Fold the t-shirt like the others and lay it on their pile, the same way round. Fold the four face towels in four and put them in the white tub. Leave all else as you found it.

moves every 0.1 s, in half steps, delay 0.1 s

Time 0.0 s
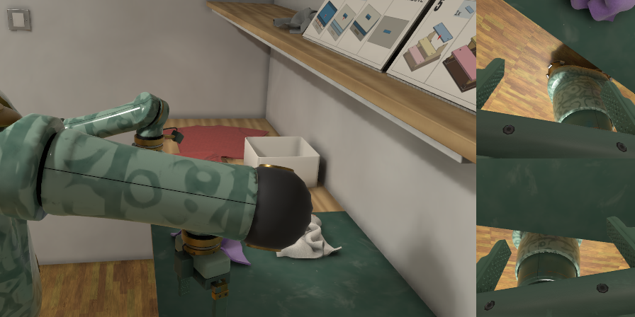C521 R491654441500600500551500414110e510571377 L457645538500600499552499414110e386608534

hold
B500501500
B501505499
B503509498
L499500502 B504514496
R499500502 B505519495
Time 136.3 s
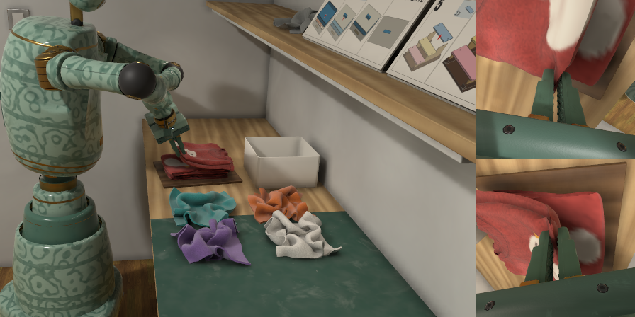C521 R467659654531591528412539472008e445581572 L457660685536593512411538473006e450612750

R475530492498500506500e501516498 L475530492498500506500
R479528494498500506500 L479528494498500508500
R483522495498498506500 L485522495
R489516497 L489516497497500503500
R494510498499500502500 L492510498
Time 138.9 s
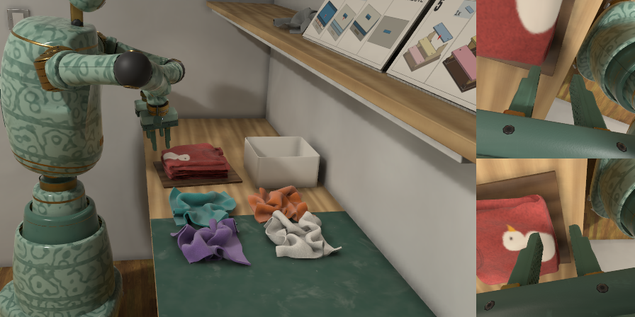C521 R452650649505598519405511470032e442571570 L443650680509600503405509470034e453605748

R507472496 L507472496
R509472497 L509470497
R509474497 L509474497
R509476497e493484496 L511476497
R509480497e494486498 L509480498
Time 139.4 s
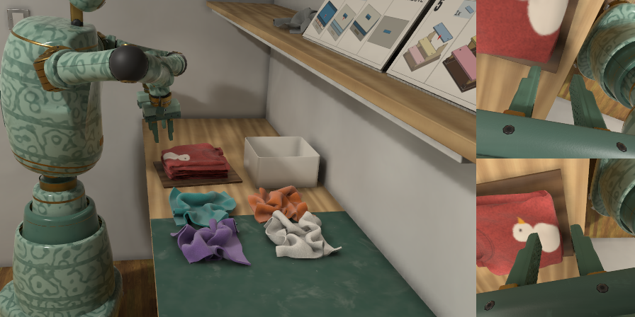C521 R455643648505598519405511470035e440568568 L445643678509600503405509470034e454598747

R507486498e496488499 L507486498
L502492499
R502496501
R500498500
hold
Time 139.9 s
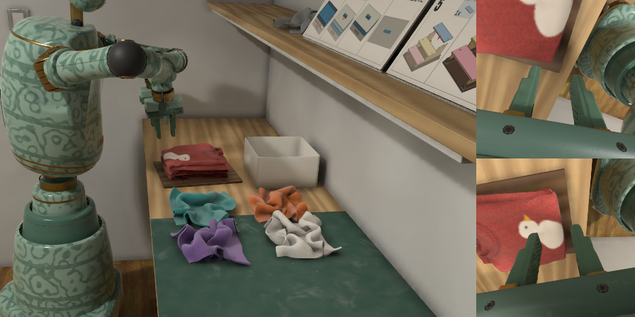C521 R456640647505598519405511470035e439566568 L447640678509600503405509470034e454597747

hold
B500497500
B501492501
B501487502
L501500498 B502482502
B502476502
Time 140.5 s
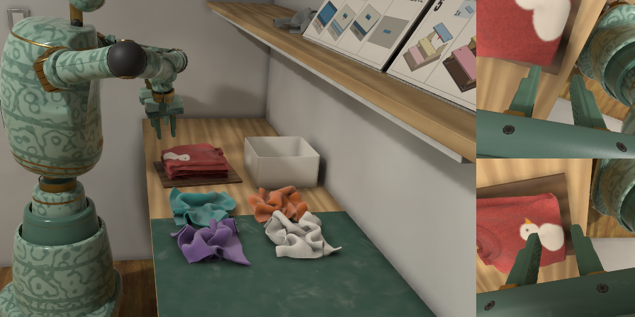C521 R457640644505598519405511470035e440566563 L447640675509600503405509470034e455597742

B503471503
B504465504
B504461504
B504457505
B505452505
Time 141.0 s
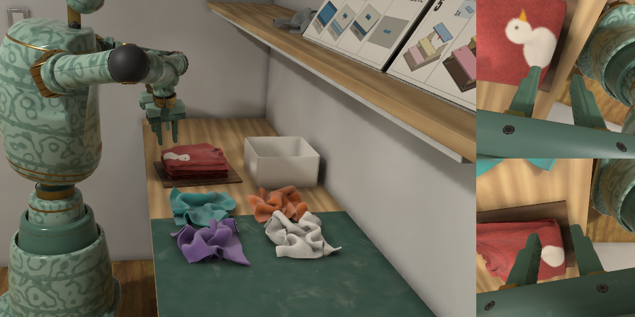C521 R460640627505598519406511469035e444566546 L450640658508600503405509469034e456597725

B505448506
B506445506
B506442506
B506439507
B506437507
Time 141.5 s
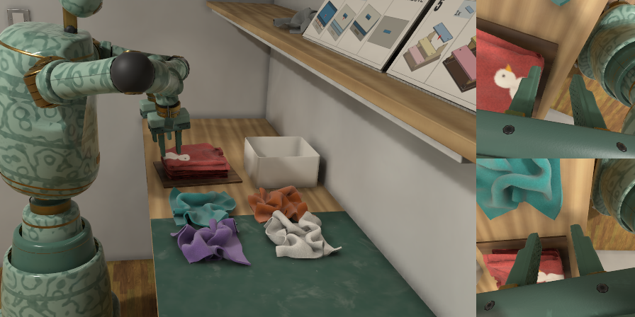C521 R465640601504598519406511467035e452566518 L454640631508600504406509467034e460597697

B507435507
B507435507
B507433507
B507433507
B507433507
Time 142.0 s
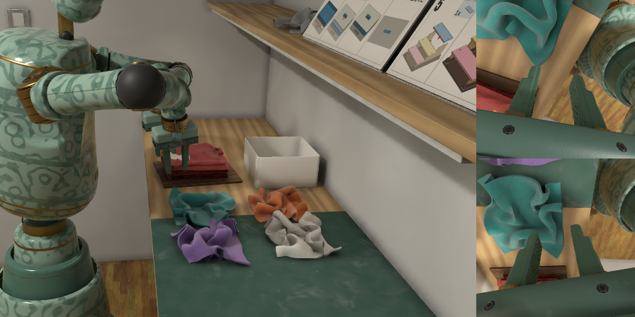C521 R472640569504598520407511464035e461566486 L460640599508600504407509464034e464597665

B507435507
B506436507
B506437507
B506439507
B506442506
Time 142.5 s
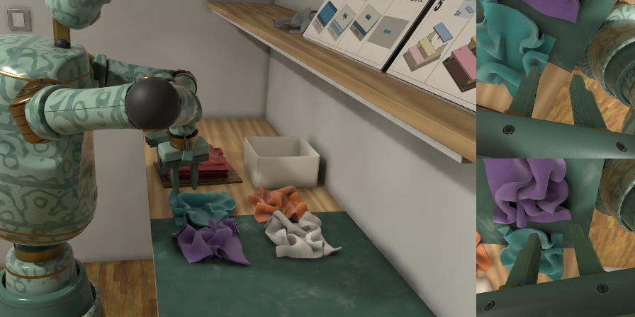C521 R479640538503598520408511462035e471566454 L467640567508600504408509462034e469597634

B506445506
B506447506
B505452505
B504456504
B504460504
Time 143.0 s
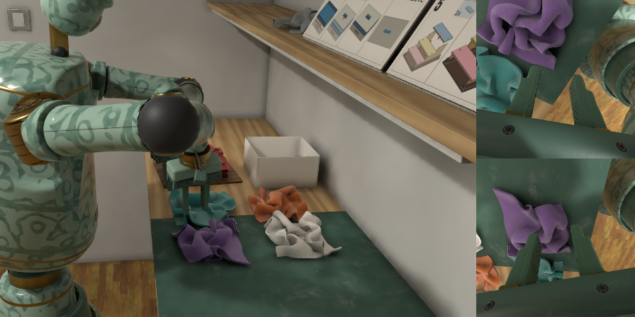C521 R487640512503598520409511460035e479566430 L474640542508600504409509460034e474597609

B504465504
B503471503
B502476503
B502481502
B501486501
